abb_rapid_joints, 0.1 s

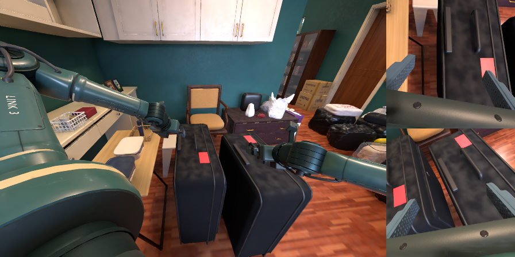R joints 98 14 -103 93 -134 48 71, 576 90 950, 68 43 -59, 53 -85 -1, 110. L joints -4 121 -14 122 -117 45 85, 442 473 946, 55 32 -77, 51 -86 1, 110. Torso joints 321. Camera 99 57 1275, 67 55 -49, 63 -77 0
T_ROB_R: MoveAbsJ [97.5,13.8,-103.2,93.3,-134.4,47.8,71.5], vmax, fine, tool0;
T_ROB_R: g_MoveTo 110.0;
T_ROB_L: MoveAbsJ [-3.7,121.1,-13.8,122.3,-117.1,44.6,85.0], vmax, fine, tool0;
T_ROB_L: g_MoveTo 109.7;
Set_torso [320.7];

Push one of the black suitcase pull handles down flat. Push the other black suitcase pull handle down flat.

Stop;
